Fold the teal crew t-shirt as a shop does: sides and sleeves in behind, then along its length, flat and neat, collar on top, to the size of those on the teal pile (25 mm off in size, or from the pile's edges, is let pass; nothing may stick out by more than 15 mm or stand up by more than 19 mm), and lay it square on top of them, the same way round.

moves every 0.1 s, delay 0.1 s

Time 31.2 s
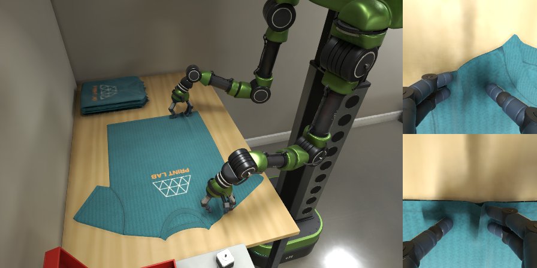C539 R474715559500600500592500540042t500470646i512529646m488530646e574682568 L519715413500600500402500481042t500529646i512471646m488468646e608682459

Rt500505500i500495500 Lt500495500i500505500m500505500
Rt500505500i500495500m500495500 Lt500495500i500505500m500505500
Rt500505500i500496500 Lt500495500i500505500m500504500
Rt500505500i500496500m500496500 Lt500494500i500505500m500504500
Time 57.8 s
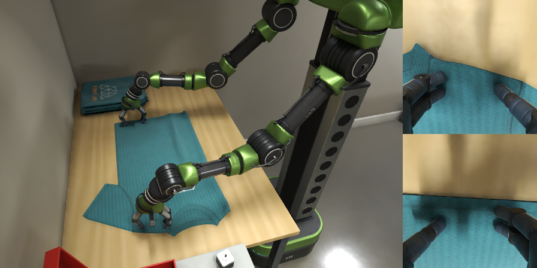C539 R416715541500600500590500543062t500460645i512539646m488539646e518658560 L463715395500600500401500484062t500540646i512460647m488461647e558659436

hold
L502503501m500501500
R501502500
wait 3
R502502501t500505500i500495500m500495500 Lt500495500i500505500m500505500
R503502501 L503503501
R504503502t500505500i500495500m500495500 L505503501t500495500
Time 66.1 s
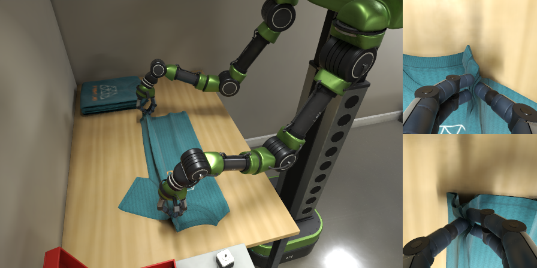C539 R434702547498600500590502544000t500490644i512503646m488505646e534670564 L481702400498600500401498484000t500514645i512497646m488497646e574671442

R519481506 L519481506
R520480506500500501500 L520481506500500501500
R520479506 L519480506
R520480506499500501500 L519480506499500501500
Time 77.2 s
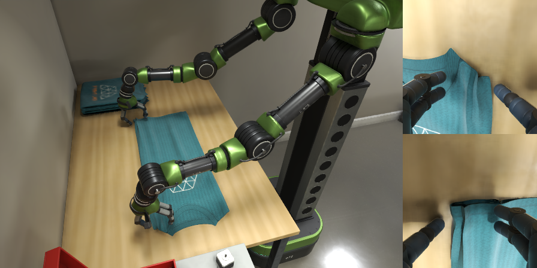C539 R420712543529595509586471542064t500458645i512539647m488539647e506644558 L467711395528595509406530484062t500541646i512461647m488461646e547646430

R499497500500500502500 L500497500500500501500
R500497500 L499497500
R500497500 L499497500500500501500
R499496499500500501500 L499497500500500502500
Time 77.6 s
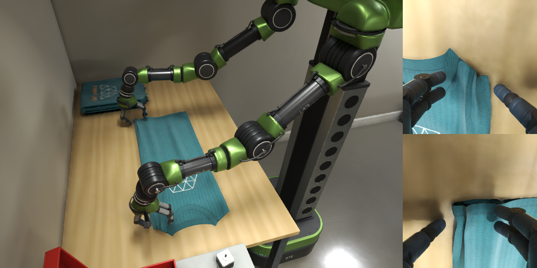C539 R420711543527596509586472542063t500459645i512539647m488539647e506644558 L467711395527596509405529484062t500541646i512461647m488461646e546646430

R498496499499500502500 L499497500499500502500
R497496499499500503500 L498497499499500503500
R496497499499500503500 L496497498499500503500
R494497498499500503500 L494497498499500503500
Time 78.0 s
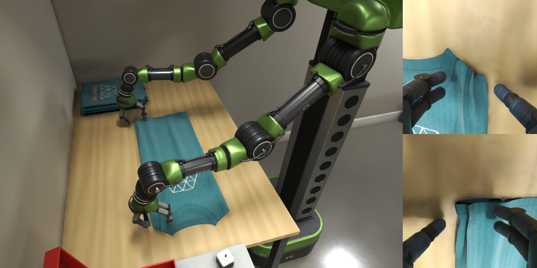C539 R419711542525596508587474542063t500459645i512539647m488539647e506644558 L466710395525596508405526484062t500541646i512461647m488461646e547646431

R493496497499500503500 L492496498499500503500
R492496497499500504500 L491496498499500504500
R493495498499500504500 L492496498499500504500
R494495498499500503500 L494495498499500504500
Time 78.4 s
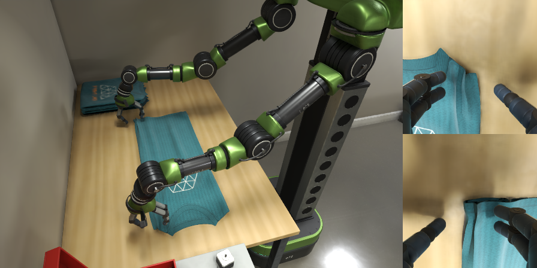C539 R416710541521597507588478542063t500459645i512539647m488539647e505643557 L462709394522597507404522484062t500541646i512461647m488461646e546645430

R495494498499500503500 L496494498499500503500
R497494499499500503500 L497493498499500503500
R500492500499500504500 L499492499499500503500
R501490500499500504500 L501490500498500504500
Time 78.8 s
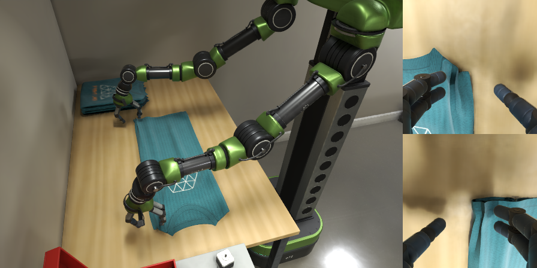C539 R413708541518598506589481542063t500459645i512539647m488539647e505643557 L460708393518598506403518484062t500541646i512461647m488461646e546645430

R502487500499500504500 L502488501498500504500
R502484500498500504500 L503484501499500504500
R504481501498500504500 L503481501499500504500
R504478501499500504500 L503479501499500504500
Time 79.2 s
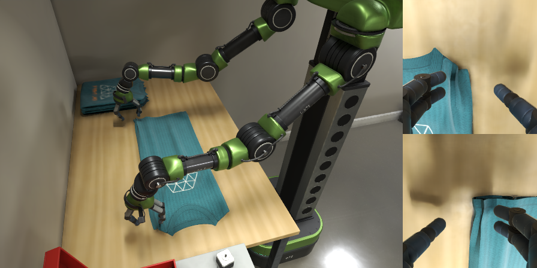C539 R413704540513599504589487543063t500459645i512539647m488539647e508647558 L460704393513599504402513483062t500541646i512461647m488461646e548648431

R504475501499500504500 L503476501499500504500
R505473501499500503500 L504474501499500503500
R506471502499500503500 L505472501499500503500
R506472502499500503500 L505473502499500503500
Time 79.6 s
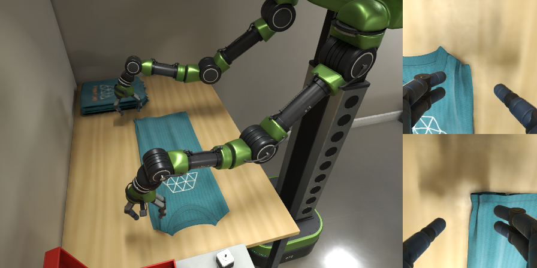C539 R414696541508600503590492543063t500459645i512539647m488539647e511650559 L460696393508600503402508483062t500541646i512461647m488461646e551651432

R505480502 L505481502
R503490501 L503490501
hold
hold
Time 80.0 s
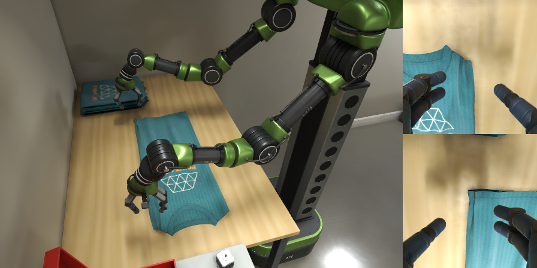C539 R415689541505600502590495543063t500459645i512539647m488539647e512652559 L462689393505600502402505483062t500541646i512461647m488461646e552653432

hold
hold
R501496501 L502496501
R501491501e499491500 L502491501e499492500
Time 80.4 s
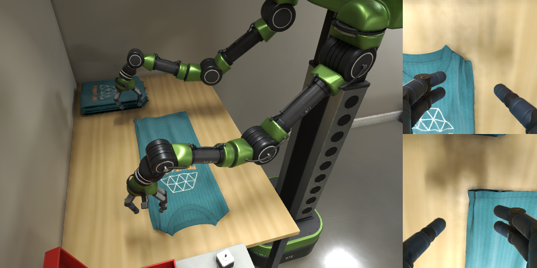C539 R415689541505600502590494543063t500459645i512539647m488539647e512652559 L462689393506600502402506483062t500541646i512461647m488461646e552652432

R501485500e499484500 L501485501e499484500
R501479500e499477500 L501479500e499477500
R502474500e499475500 L501475500e498474499
R502470500e498474500 L501471500e498473499
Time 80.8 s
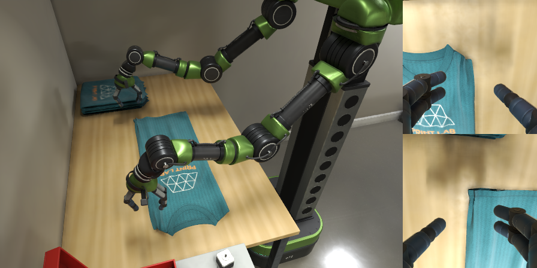C539 R415685541505600502590494543063t500459645i512539647m488539647e512648559 L462684393505600502402506483062t500541646i512461647m488461646e552649432

R501470500e498474500 L501470500e498473499
R501474500e498474500 L501473500e498474499
R501476500e498474500 L501475500e499475500
R501477500e499475500 L501477501e499475500
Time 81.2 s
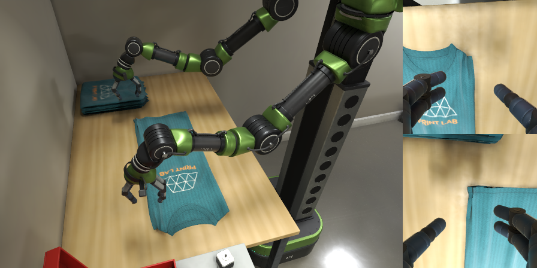C539 R415675541505600502590494543063t500459645i512539647m488539647e512639559 L462675393505600502402506483062t500541646i512461647m488461646e552640432

R501477501e499475500 L501477501e499475500
R501475501e499474500 L501476501e499475500
R501475501e499474500 L502476500e499474500
R501475500e499474500 L502476500e499474500
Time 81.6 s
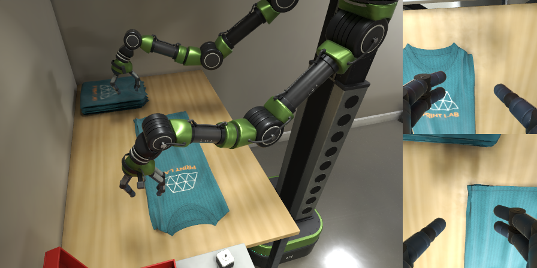C539 R415665541505600502590494543063t500459645i512539647m488539647e512629559 L461665393505600502402506483062t500541646i512461647m488461646e552630432

R501475500e499474500 L502475500e499474499
R502475500e499474500 L501475500e498474499
R502476500e499474500 L501475500e498474500
R501475500e499474500 L501475501e498474500
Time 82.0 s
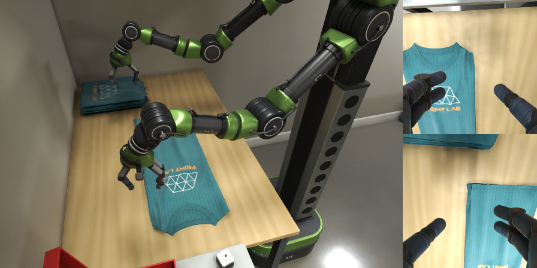C539 R415658541505600502590494543063t500459645i512539647m488539647e512623559 L462658393505600502402506483062t500541646i512461647m488461646e552623432

R501476500e499474500 L501476501e499475500
R501476500e498474500 L501476501e499475500
R501477501e499475500 L501477500e499475499
R501477501e499475500 L501477500e499475499
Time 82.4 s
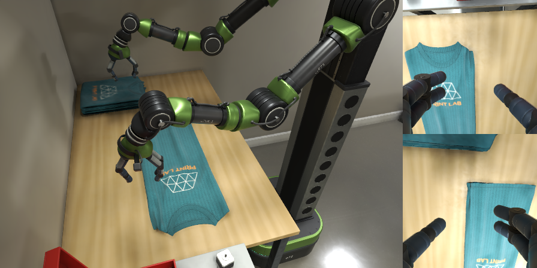C539 R415649541505600502590494543063t500459645i512539647m488539647e512612559 L462649393505600502402506483062t500541646i512461647m488461646e552613432

R501477501e499475500 L501477500e499475499
R502476500e499475500 L502476500e499475500
R502476500e499475500 L502476500e499475500
R502477500e499475500 L502478501e499475500
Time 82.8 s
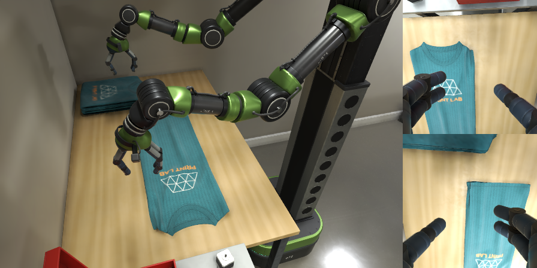C539 R415642541505600502590494543063t500459645i512539647m488539647e512606559 L461642393505600502402506483062t500541646i512461647m488461646e552607432

R501482500e499475500 L501482501e499475500
R501488500e499482500 L501488501e500481500
hold
hold
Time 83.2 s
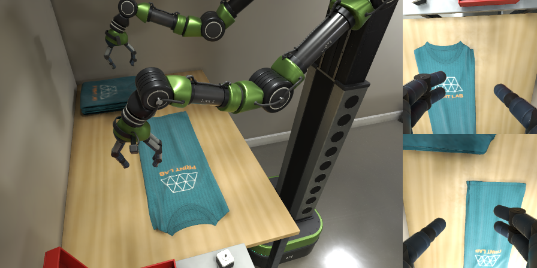C539 R415635541505600502590494543063t500459645i512539647m488539647e512598559 L462635393505600502402506483062t500541646i512461647m488461646e552599432

hold
hold
hold
hold
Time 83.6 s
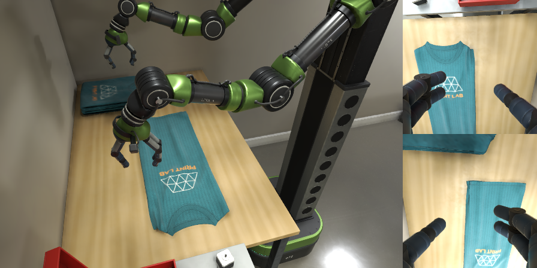C539 R415635541505600502590494543063t500459645i512539647m488539647e512598559 L461635393506600502402506483062t500541646i512461647m488461646e552599432

R503500500501498501500 L502499501
R504502499503496501500 L502501501500501501500
R505505498505493501500 L503504502
R506507496508489501500 L503506503500503500500
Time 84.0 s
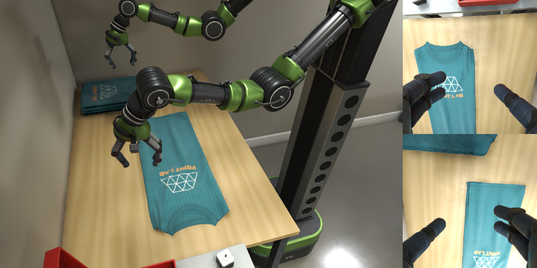C539 R415636541504600504589494545063t500459645i512539647m488539647e513599559 L462635394505600502401505484062t500541646i512461647m488461646e552599433

R508509494511485501500 L504507504500503499500
R508510493513483501500 L504508505500504499500
R508510494513482502500 L505510505500504499500
R508510493513482502500 L505510505500504500500
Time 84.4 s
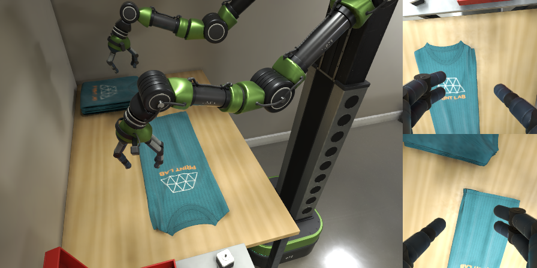C539 R418640539500598520578487561063t500459645i512539647m488539647e515600555 L463639395506600502401506488062t500541646i512461647m488461646e554601433

R508509493513481501500 L505510506500504500500
R508509492513481501500 L505509506499505500500
R507508492513481501500 L505510506500505499500
R507508491512481501500 L505510506500504499500
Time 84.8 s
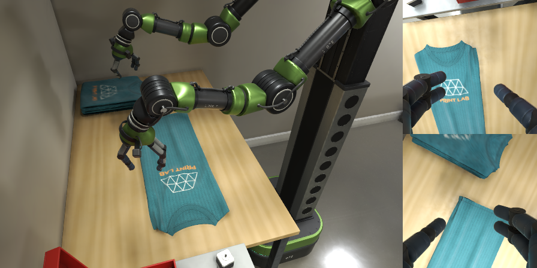C539 R420643537494594533564479574063t500459645i512539647m488539647e517602553 L464642397506600501400506493062t500541646i512461647m488461646e555602434

R506507491512481501500 L505510506500504499500
R506507490512481501500 L505510506500504500500
R506506490512481501500 L505510506500505500500
R506506489512481501500 L505510506500504500500
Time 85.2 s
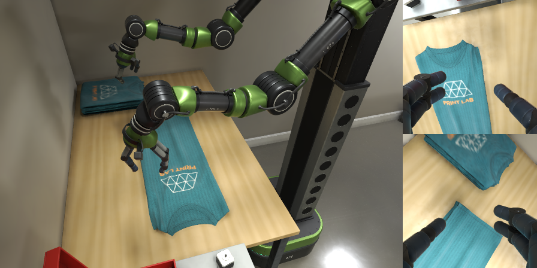C539 R421645534483588544546468583063t500459645i512539647m488539647e520604550 L465646399508600501400508498062t500541646i512461647m488461646e556604435

R506505488512480501500 L505510506500504500500
R505505488512480501500 L505510506500504499500
R505505487512480501500 L505509506500505499500
R505505487511480500500 L505509506500505500500
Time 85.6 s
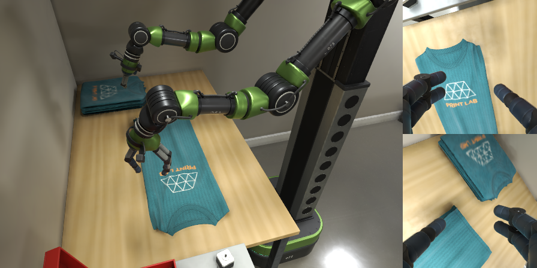C539 R422647529471581551526455586063t500459645i512539647m488539647e524606547 L467650400508600500400508504062t500541646i512461647m488461646e558605436

R506505486511480500500 L505509506500504500500
R506504485511480500500 L505510506500504500500
R506504484511480500500 L506510506500504500500
R506505484511480500500 L506510506500504500500
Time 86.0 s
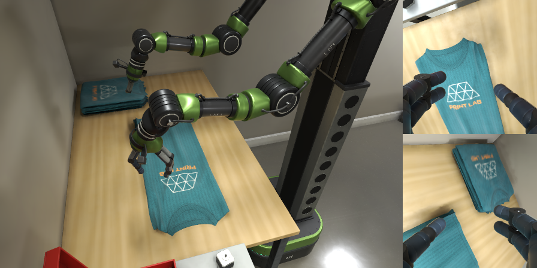C539 R424649524456573553502442582063t500459645i512539647m488539647e528608544 L468654402509600500401509510062t500541646i512461647m488461646e560607437

R507505483511480500500 L505509506500504500500
R507505483511480500500 L505509507500504500500
R508505482510480500500 L505510507500505500500
R508505481510480500500 L506510507500505500500
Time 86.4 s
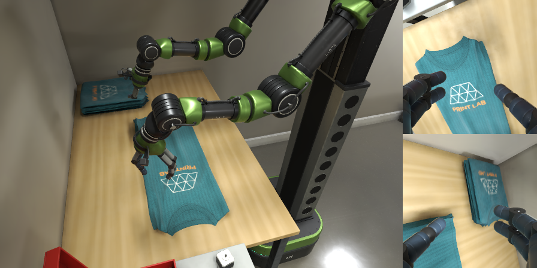C539 R425651518445567550485433573063t500459645i512539647m488539647e530610543 L470658404509600499401509514062t500541646i512461647m488461646e561608438

R509506481510480500500 L506509506500504500500
R509506480511480500500 L505509506500504500500
R510506480511480499500 L505509506500504500500
R511506479510480499500 L505510507500504500500
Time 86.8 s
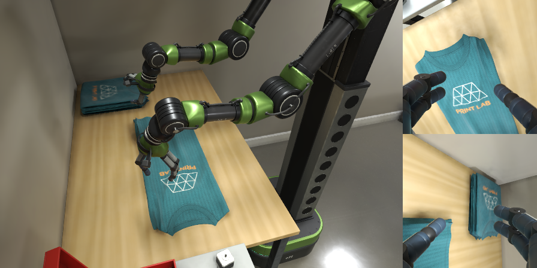C539 R428653511433561543469424557063t500459645i512539647m488539647e534611541 L471661406509600499402509519062t500541646i512461647m488461646e563610439

R511507480510480499500 L506510507500504500500
R512507480510480499500 L506509507500504500500
R513507479510479499500 L506509507500504500500
R514507478510479499500 L506509507500504500500
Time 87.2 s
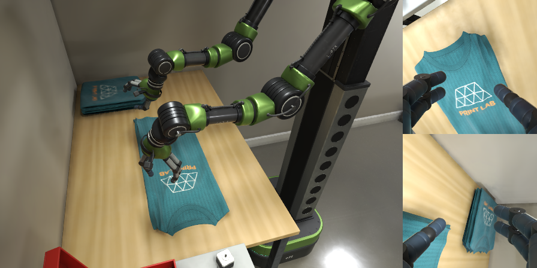C539 R432656502423556531454418535063t500459645i512539647m488539647e538613539 L473665409509600498404509525062t500541646i512461647m488461646e565612441

R515508479510480499500 L506509507500504500500
R516508479510480498500 L506509506500504500500
R516508479510480498500 L505509506501504500500
R517509479510479498500 L505509507501504501500
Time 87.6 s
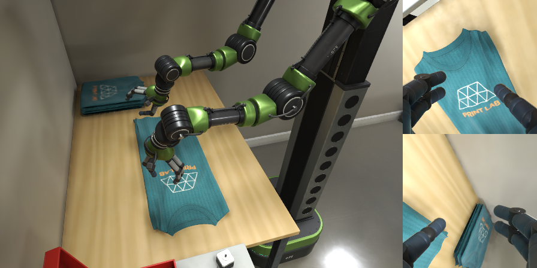C539 R437659493418555518446416512063t500459645i512539647m488539647e542615538 L475669411509600498405509530062t500541646i512461647m488461646e566613442

R518510479510479498500 L506509507500504501500
R520510480510480498500 L506509507500504501500
R521510480510480498500 L506509507500504500500
R521510481510480498500 L506509507500504500500
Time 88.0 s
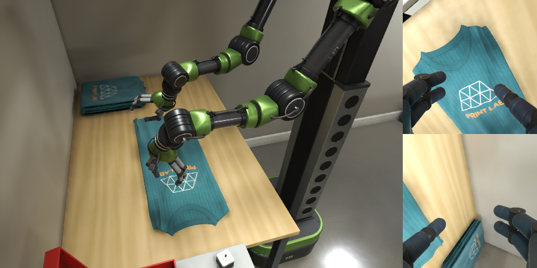C539 R442663486417555505444417491063t500459645i512539647m488539647e545616538 L476672412508600498406508534062t500541646i512461647m488461646e568614442

R522511481510479497500 L506509507500504500500
R523512482510480497500 L506509507500504501500
R524512483510480497500 L506509507500504501500
R524512484510480497500 L506509508500504501500
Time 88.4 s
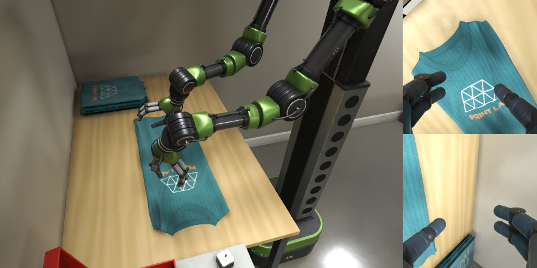C539 R451668478420559490448423464063t500459645i512539647m488539647e549618538 L478676415507600498408508539062t500541646i512461647m488461646e570616444

R526512484510479497500 L506508508500504500500
R526512485510480497500 L506508508501504500500
R527513486510480497500 L506509507501504500500
R527513487510480496500 L507509507500504501500
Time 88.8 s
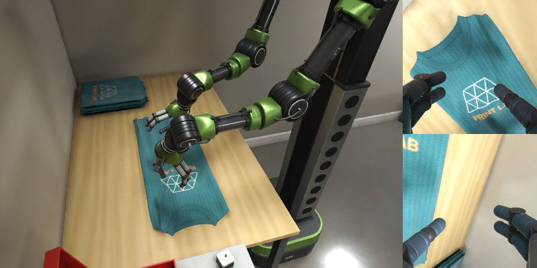C539 R459672473425563480456429445063t500459645i512539647m488539647e552619538 L480679417507600498410507543062t500541646i512461647m488461646e571616445

R528514489510480496500 L506509507500504501500
R529513490510480496500 L506508507500504501500
R530513491510480496500 L506508507500504501500
R530513492511480496500 L507508508500504501500
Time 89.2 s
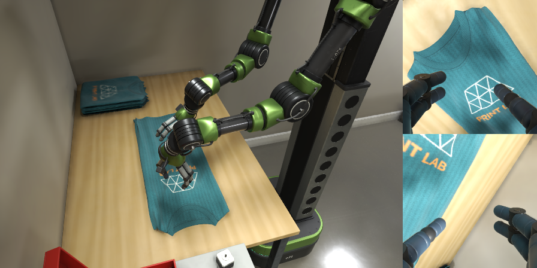C539 R470677468436570470470441425063t500459645i512539647m488539647e556620538 L482683419506600498412506548062t500541646i512461647m488461646e574618446

R530514494511480496500 L507508508501504501500
R531514495511480496500 L507508508501503501500
R531514496510480496500 L506509507501503500500
R532513497510480496500 L506509507500504500500
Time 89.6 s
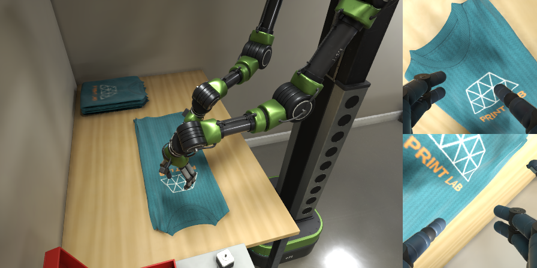C539 R480682466446577466486451414063t500459645i512539647m488539647e559621539 L484686421505600499414505551062t500541646i512461647m488461646e575619447

R531513499511481496500 L507508507500504501500
R531513501511481495500 L507508508500504501500
R531513502511481495500 L507508508500503501500
R531513503511480495500 L506508508500504501500
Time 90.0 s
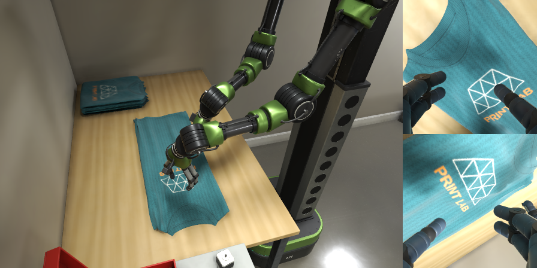C539 R491687465459584465505463407063t500459645i512539647m488539647e562622540 L486689424504600499417504555062t500541646i512461647m488461646e577620448

R531512504511480495500 L507508507500504501500
R531512506512481495500 L507508507501504501500
R531511508512481495500 L507508508501503501500
R530511509512481495500 L507508508501503501500
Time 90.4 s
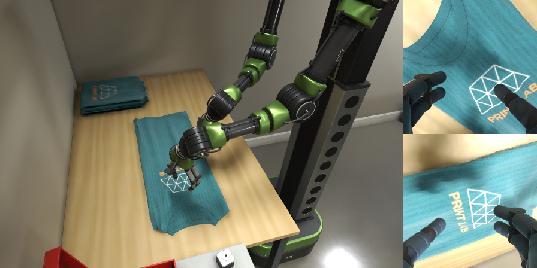C539 R502692466472591469526476406063t500459645i512539647m488539647e565623541 L488693426503600499420503559062t500541646i512461647m488461646e579621449

R530510510512481495500 L507508508500503501500
R529510511512482495500 L507507507500504501500
R529510513512482495500 L507507508500504501500
R528509514512482495500 L507507508500503501500
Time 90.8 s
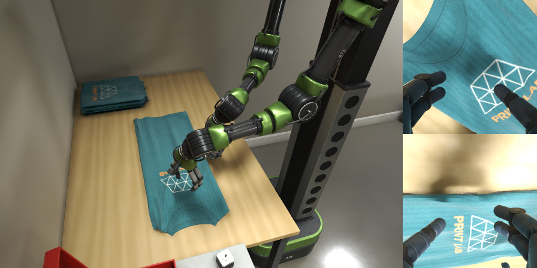C539 R514697471486597479548489413063t500459645i512539647m488539647e568624543 L490696429502600499422502563062t500541646i512461647m488461646e582622450

R527508515512482494500 L507508508500503502500
R526507516512482494500 L507507508501503502500
R524506516512483495500 L507507507501503501500
R521505515511485496500 L506506506501503501500
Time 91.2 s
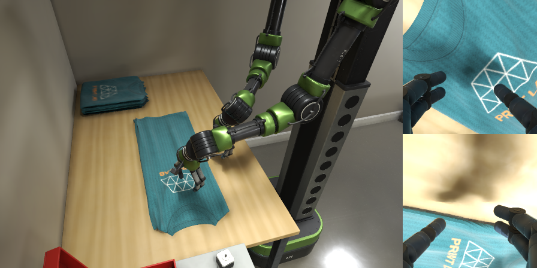C539 R524699476496600492566497425063t500459645i512539647m488539647e571625545 L492699431500600500425500566062t500541646i512461647m488461646e584623451

R515503511508489497500 L505505505
R510502508505493498500
L502501502500501500500
R503500503501499499500
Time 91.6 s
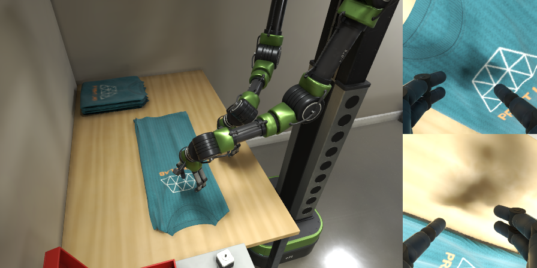C539 R528700479499600499573500432063t500459645i512539647m488539647e572625546 L493700432499600500426499567062t500541646i512461647m488461646e585623451

hold
hold
hold
B501502497
B504506487
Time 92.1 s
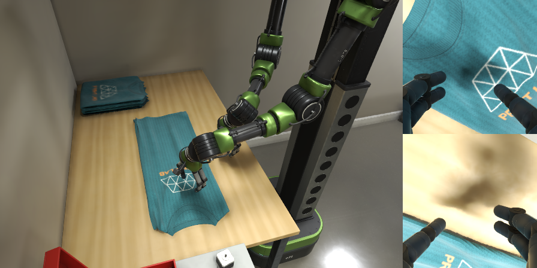C539 R528700479500600500573500432063t500459645i512539647m488539647e572626546 L493700432500600501427499568062t500541646i512461647m488461646e585623451

L500499501 B509513472
B515520458
B519526446
L500501498500500500500 B522530437
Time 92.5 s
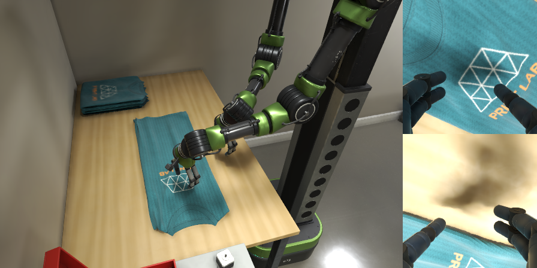C539 R523700481499600500568500427063t500459645i512539647m488539647e572625543 L485700437499600500432499573062t500541646i512461647m488461646e577623448

B524532430
B526533427
B526533427
L501499502 B524532431
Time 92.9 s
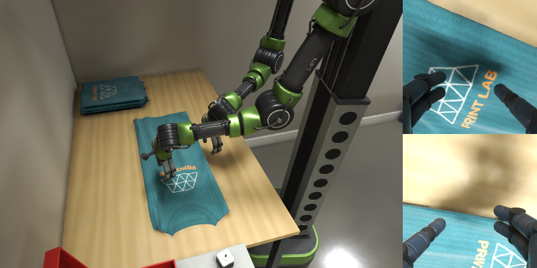C539 R510700484500600500552500414063t500459645i512539647m488539647e571625536 L464700449499600501448499586062t500541646i512461647m488461646e557623442

B521528437
B518524447
B514519459
B510513472
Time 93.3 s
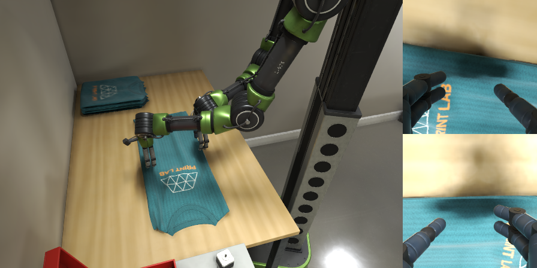C539 R498701491500600500533500406063t500459645i512539647m488539647e569626529 L446701466500600501467499594062t500541646i512461647m488461646e535623440

B504506487
hold
hold
hold
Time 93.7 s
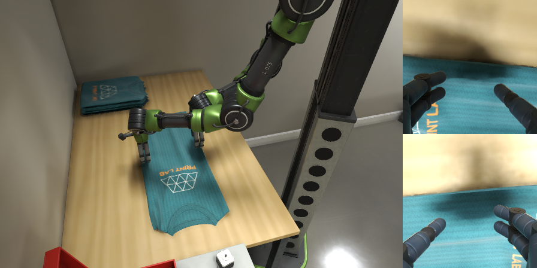C539 R496701493500600500530500405063t500459645i512539647m488539647e568626528 L443701469500600500470499595062t500541646i512461647m488461646e532624440

hold
hold
hold
hold
